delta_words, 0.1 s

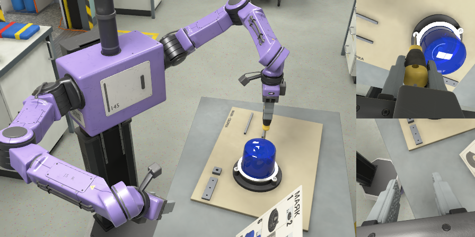R -68 783 660, 36 71 61, 86 0 -50, 50. L 275 782 1033, 2 100 0, -15 0 -99, 32. Base. Camera 1864, -2 61 79, 100 3 0

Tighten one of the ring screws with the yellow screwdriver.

R right 0 L down 5 ccw 13 close 32
